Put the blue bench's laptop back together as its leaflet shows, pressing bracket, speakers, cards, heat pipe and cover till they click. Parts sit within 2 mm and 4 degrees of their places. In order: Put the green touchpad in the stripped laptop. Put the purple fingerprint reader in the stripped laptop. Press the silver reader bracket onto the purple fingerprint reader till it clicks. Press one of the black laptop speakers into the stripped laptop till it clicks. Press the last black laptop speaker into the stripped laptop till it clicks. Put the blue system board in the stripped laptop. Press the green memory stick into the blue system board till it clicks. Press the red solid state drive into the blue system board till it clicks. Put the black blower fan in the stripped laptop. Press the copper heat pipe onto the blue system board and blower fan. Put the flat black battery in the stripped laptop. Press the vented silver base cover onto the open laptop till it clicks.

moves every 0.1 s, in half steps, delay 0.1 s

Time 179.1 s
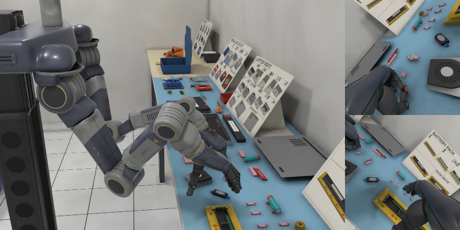C521 R526629447500600500596500527096t515488623i521606624m504606625r487607622l472604602e465634471 L538654525500600500407500537001t518466606i518443608m506456570r490460562l479461556e444633547

L494442534500496500500
L491456567500492500500t500497499m500500497r500499498l500499498
L490476591500488500500
L487492603500488500500
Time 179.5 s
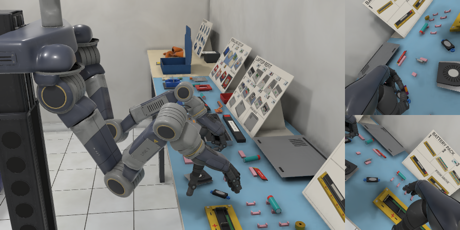C521 R526629446500600500596500527096t515488623i521606624m504606625r487607622l472604602e465634471 L537643532501600500406501534001t517466606i519443608m506456567r490459560l479460554e447632547

L485498607500488502500
L487500607500488502500e505506520
L487500605500488500500e507504518
L487500605500488500500
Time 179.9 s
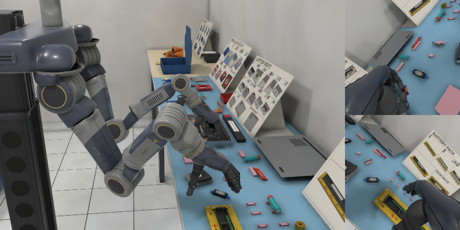C521 R526629447500600500596500527096t515488623i521606624m504606625r487607622l472604602e465634471 L534643559500600500403500524001t517466607i519444608m506457566r490459560l478459554e447634553

L487498605502488500500
L487498607502488500500
L487500607500486500500
L487500605500486500500
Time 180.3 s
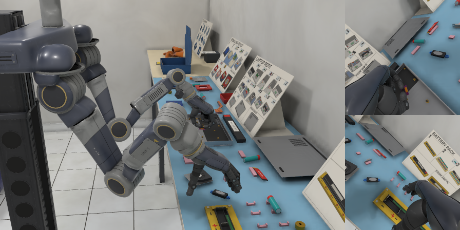C521 R526629447500600500596500527096t515488623i521606624m504606625r487607622l472604602e465634471 L531643582500600500401500514001t517466607i519444608m506457566r490459560l478459554e451634559

L487498603500488500500e529488523
L487498605500488500500e533484524
L487500605500488500500e534486532
L487500605500486500500e534486538
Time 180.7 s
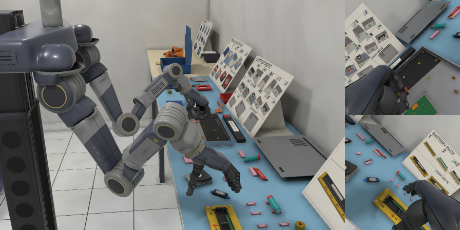C521 R526629447500600500596500527096t515488623i521606624m504606625r487607622l472604602e465634471 L529642606500600500400500504001t517466607i519444608m506457566r490459559l478459554e458631566

L485498605502486500500e534482540
L487500599502488500500
L490512581500490500500
L491522559500494500500
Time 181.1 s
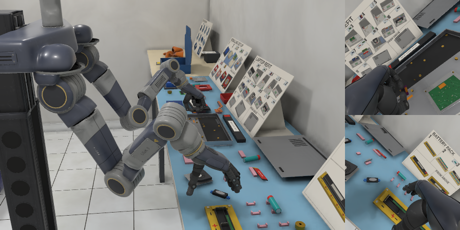C521 R526629447500600500596500527096t515488623i521606624m504606625r487607622l472604602e465634471 L526643626500600500400500496001t517466607i519444608m506457566r490459559l478459554e463628573

L493528530502496500500
L496528508
L498518498
hold
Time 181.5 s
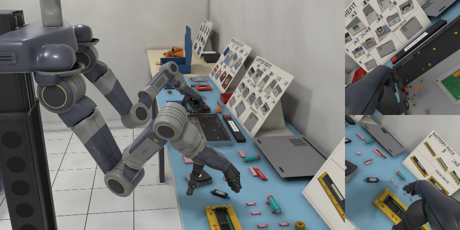C521 R526629447500600500596500527096t515488623i521606624m504606625r487607622l472604602e465634471 L525649634500600500400500492001t517466607i519444608m506457566r490459559l478459554e463629576

hold
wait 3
L500498498
hold
hold
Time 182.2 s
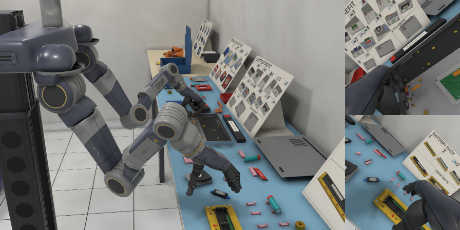C521 R526629447500600500596500527096t515488623i521606624m504606625r487607622l472604602e465634471 L526649634500600500400500492001t517466607i519444608m506457566r490459559l478459554e462629576

hold
L498506500
L498512500
L498514500
L498510500
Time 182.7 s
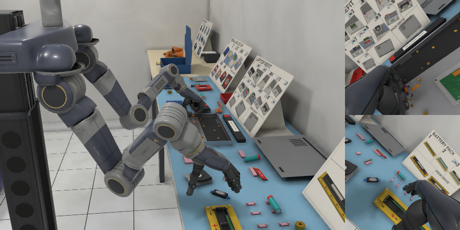C521 R526629447500600500596500527096t515488623i521606624m504606625r487607622l472604602e465634471 L526651634500600500400500492001t517466607i519444608m506457566r490459559l478459554e461630576

L498506500
hold
hold
hold
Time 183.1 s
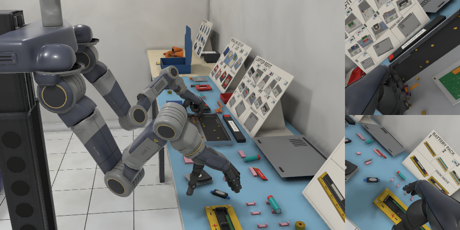C521 R526629447500600500596500527096t515488623i521606624m504606625r487607622l472604602e465634471 L526653634500600500400500492001t517466607i519444608m506457566r490459559l478459554e461630576

L500498500t501497499m500499500
L500500502498498498500
L500504502
L498508500500500500500t501497499i500503499
Lt500499500i500501500
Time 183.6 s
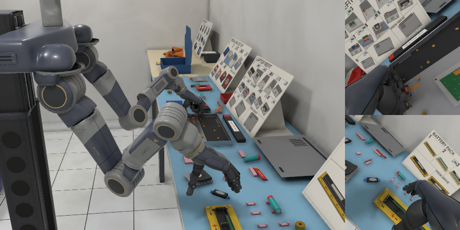C521 R526629447500600500596500527096t515488623i521606624m504606625r487607622l472604602e465634471 L526653634500600499400500491002t518466607i519444608m506456566r490459559l478459554e461630576

Lt500501500i500499500
Lt500502500i500497500
hold
hold
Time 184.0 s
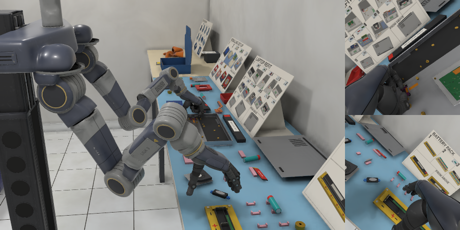C521 R526629447500600500596500527096t515488623i521606624m504606625r487607622l472604602e465634471 L526654634500600500400500492004t518468607i519443608m506456566r490459559l478459554e461630576

L498498500
L498486500
L498470500i500499500
L498450500t500499500i500498500m500501503r500500502l500500502
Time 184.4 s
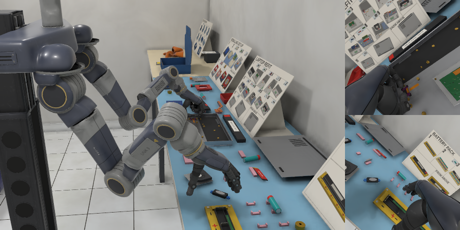C521 R526629447500600500596500527096t515488623i521606624m504606625r487607622l472604602e465634471 L526651634500600500400500492005t518468607i519441608m506456566r490459559l478459554e462630576

L500436500m500501505
L500444500t500499499m500500506e528476505
L498460500m500500505r500500502l500500502e522482501
L498480500
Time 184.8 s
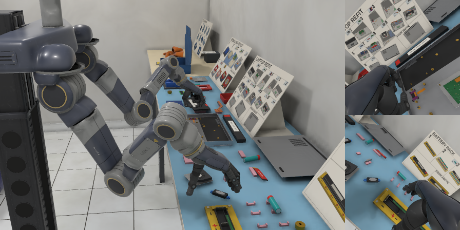C521 R526629447500600500596500527096t515488623i521606624m504606625r487607622l472604602e465634471 L526639634500600500400500492005t518467606i519439608m506456572r490459562l478459556e467625577

Lr500500502
Lr500500502l500500501
Lr500500502l500500501
hold
Ri499500500m500493500r500499500 Lr500501501
Ri497500500m500467494r500480501l501492504 Lr500501501l501501501
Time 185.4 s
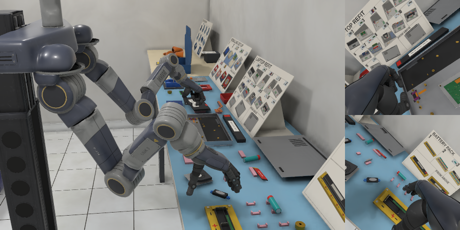C521 R526629447500600500596500527096t515488623i521606624m504606625r487607622l472604602e465634471 L526639634500600500400500492004t518467606i519439608m506457574r490459565l478459558e468625578

Ri495500500m501445473r501448487l503463506
Ri495500500m502450457r502438457l507439486
Rm502473461r502459447l506447460 Ll500501501
Rl504474456
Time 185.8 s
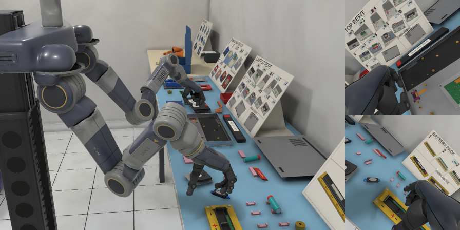C521 R526629447500600500596500527075t515488623i516605624m505551599r488553606l475564607e465634471 L526639634500600500400500492004t518467606i519439608m506457574r490460566l479460559e467625578

Rm500497492r501499488l500497474
Rm500500495r500500498l500500492
Rm500500496r500500498l501500498
Rr500500496l501500496
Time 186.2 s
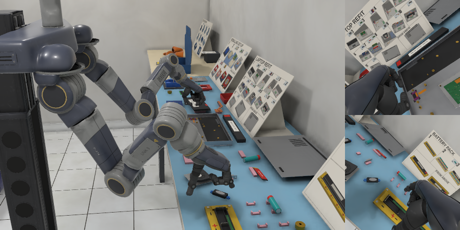C521 R526629447500600500596500527072t515488623i515605624m506543577r490540570l478539563e465634471 L526639634500600500400500492004t518467606i519439608m506457574r490460566l478461560e467625578

Rr500500498l500501497
Rr500500498l500500498
Rl500500499
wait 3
R502500510500494500500t500506502i500488502
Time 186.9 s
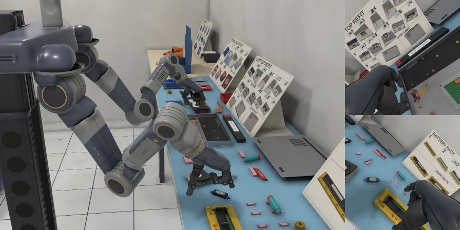C521 R526629447500600500596500527072t515488623i515605624m506543574r490540566l479539560e465634471 L526639634500600500400500492004t518467606i519439608m506457574r490460566l478461560e467625578

R509502522502486500500t500512501i500483498
R518506535502474500500i500485496
R524508549504464498500t500510499i500488487e513490511
R529508563506456498500t500509495i501488485
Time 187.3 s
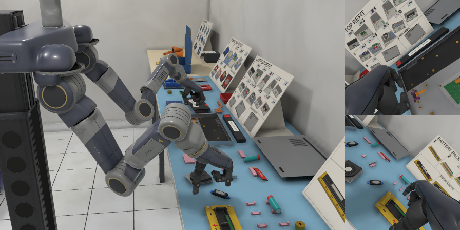C521 R528630452500600501593500538053t515498625i515588622m506543574r490540566l479539560e466634471 L526639634500600500400500492004t518467606i519439608m506457574r490460566l478461560e467625578

R533510570506450498500t500512488i501489488
R536512572504448498500t500512484i501490495
R536512574506448498500t501510487 L498498498
R536512574506448496500t501511493i501495500
